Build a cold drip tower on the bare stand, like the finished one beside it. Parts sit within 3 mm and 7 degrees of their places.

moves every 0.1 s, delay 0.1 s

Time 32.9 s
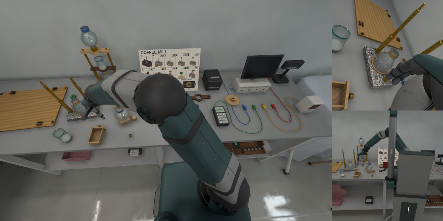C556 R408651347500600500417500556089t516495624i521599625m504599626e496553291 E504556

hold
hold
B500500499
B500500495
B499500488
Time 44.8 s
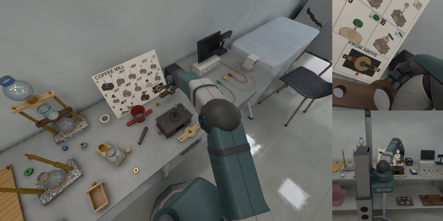C557 R504663397500600501478499597060t515510625i521585625m504585625e533574291 E550557

R484454477499497500500
R484453477499496500500
R484453477499496500500
R485454478499497500500
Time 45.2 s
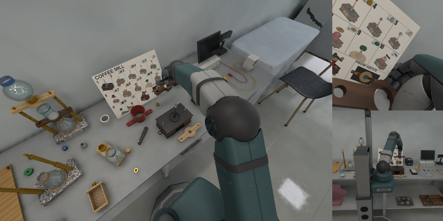C557 R499646388500600501473499596060t515510625i521585625m504585625e532563283 E550557

R485455477500497500500
R484454477500496500500
R485456478499496500500
R487461481499497500500
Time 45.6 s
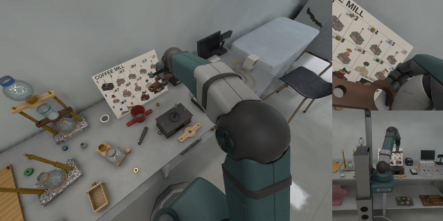C557 R492624378500600501468499595060t515510625i521585625m504585625e532550270 E550557

R489469485500498500500
R492478489500498500500
R495487493
hold
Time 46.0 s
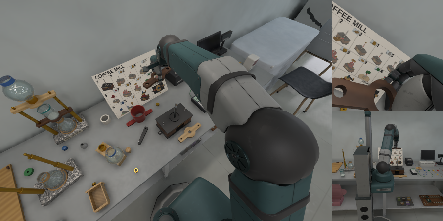C557 R488614373500600501465499594060t515510625i521585625m504585625e532546265 E550557

hold
hold
B499500501
R501499500 B494500500
B488500500
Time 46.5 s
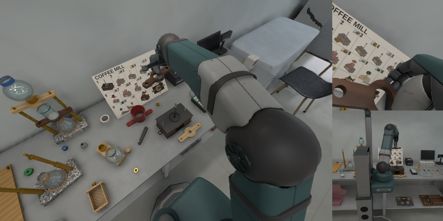C557 R488614373500600500465500594060t515510625i521585625m504585625e532546264 E550557

B481500499
B475500500
B468500500
B463500500
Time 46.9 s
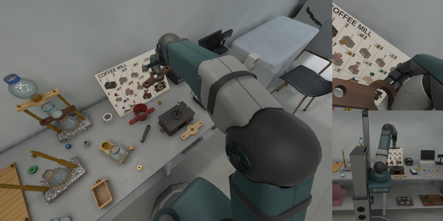C557 R488614373500600500465500594060t515510625i521585625m504585625e531546263 E550557

B457500498
B452500497
B447500497
B442500497
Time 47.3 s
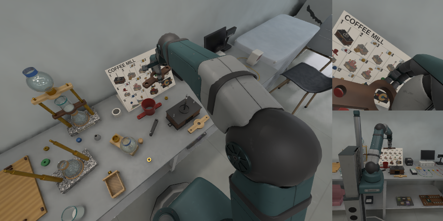C557 R488614373500600500465500594060t515510625i521585625m504585625e530546263 E550557

B438500496
B435500495
B432500495
R500500500 B429500495
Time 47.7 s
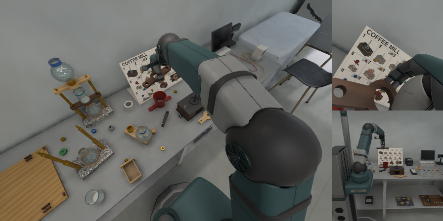C557 R488614373500600500465500594060t515510625i521585625m504585625e529546262 E550557

B428500494
B426500494
B425500494
B425500494
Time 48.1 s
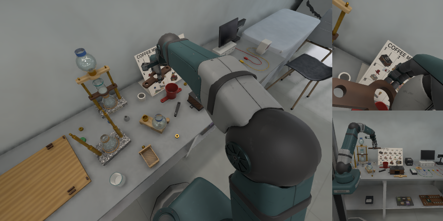C557 R488614373500600500465500594060t515510625i521585625m504585625e529546262 E550557

B426501494
B427501495
B429500496
B430500497
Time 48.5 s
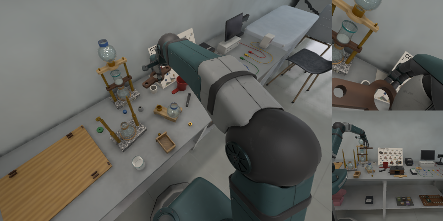C557 R488614373500600500465500594060t515510625i521585625m504585625e529546262 E550557

B433500495
B437500495
B441500496
B444500496
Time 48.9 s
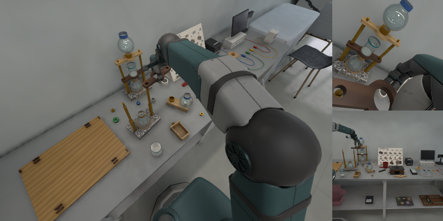C557 R488614373500600500465500594060t515510625i521585625m504585625e530546263 E550557

B449500496
B454500496
B459500497
B465500497
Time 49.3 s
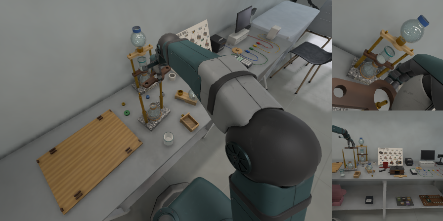C557 R488614373500600500465500594060t515510625i521585625m504585625e531546264 E550557

B472500498
B478500498
B484500499
B490500499
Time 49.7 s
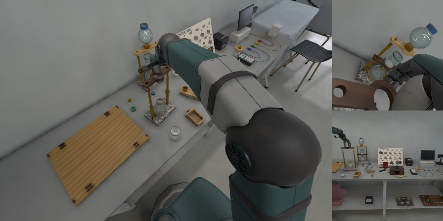C557 R488614373500600500465500594060t515510625i521585625m504585625e532546264 E550557

hold
hold
hold
hold
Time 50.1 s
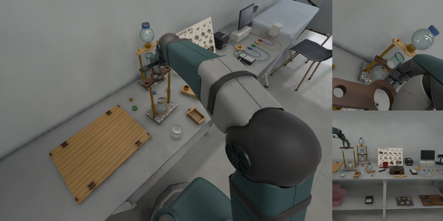C557 R488614373500600500465500594060t515510625i521585625m504585625e532546265 E550557

R505501503500500499500
R510505507500499498500
R508510507
R503515503
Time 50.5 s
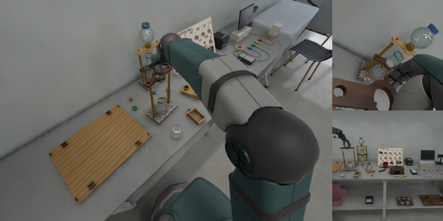C557 R491615374502600500465500594060t515510625i521585625m504585625e533547267 E550557

R501516500500500499500
R501515500
R501514500500500500500
R501513500
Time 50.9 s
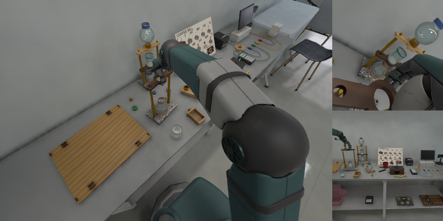C557 R491622375502600500464501593060t515510625i521585625m504585625e532549268 E550557

R500511500
R500511500
R500513500
R500517499t501530494i499480498m501490498
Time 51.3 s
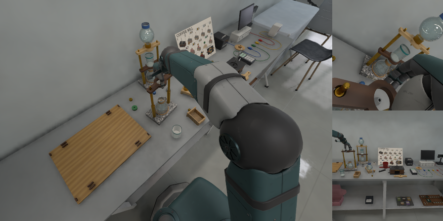C557 R491627375502600500464501593060t515510625i521585625m504585625e532550269 E550557

R500524499
R500530500
R500533501
R500534500
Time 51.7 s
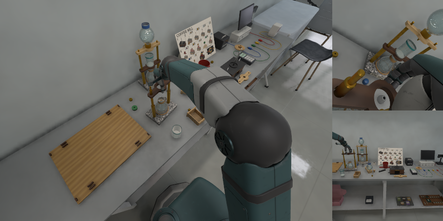C557 R491638375502600500464501593060t515510624i521585625m504585625e531553273 E550557

R501533499
R501531500
R500525500
R500519500
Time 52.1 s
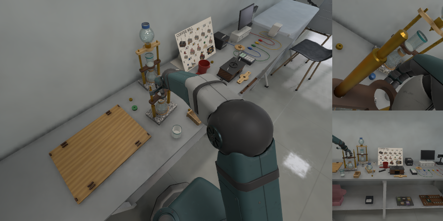C557 R491652375502600500464501593060t515510624i521585625m504585625e529557277 E550557

R500513500
R500510500
R500505499
R500501499
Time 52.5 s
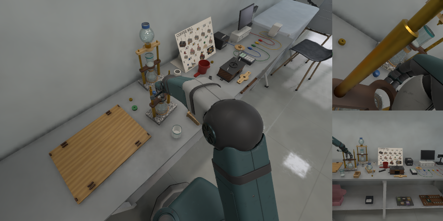C557 R491658375502600500464501593060t515510624i521585625m504585625e529559278 E550557

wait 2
Rt501522497i499484499m501492499
R500500500t500508500i500495500m500497500
Rt500499500i500501500m500501500
Rt500497500i500503500m500503500
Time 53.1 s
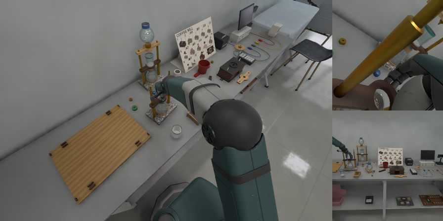C557 R491658375502600500464500593063t515508624i521586625m504586625e529559278 E550557

Rt500496500i500505500m500505500
Rt500487500i500512500m500513500
R501500500t500489500i500509500m500509500
Rt500494500i500505500m500504500
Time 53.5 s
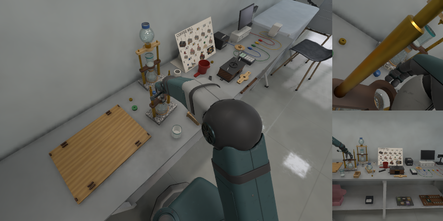C557 R491658375502600500464501593085t515497625i521596626m504597626e529559278 E550557

hold
Ri500499500
hold
R500499500
R500497500
R500492500
